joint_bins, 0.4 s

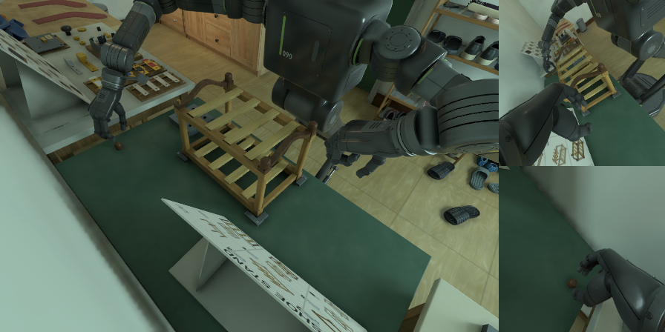R joints 88 64 -103 95 72 -37 23, 539 -328 70, 0 1 -100, 95 30 0, 35, tips 15 22 124, 24 72 125, 7 72 125, -10 40 66, -22 38 59. L joints 59 77 -33 113 126 -95 -48, 319 306 273, -9 0 -100, 2 100 0, 36, tips 15 -21 124, 24 -72 126, 7 -72 125, -10 -40 66, -21 -39 60. Torso joints 260. Base. Camera 712 376 635, -51 -42 -75, -69 72 7

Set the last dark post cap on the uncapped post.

131 123 119 120 128 133 133 93 128 128 128 128 128 128 128 128 128 128 128 128 128 128 128 128 128 128 128 128 128 128 94 128 128 128 128 128 128 128 128 128 128 128 128 128 128 128 128 128 128 128
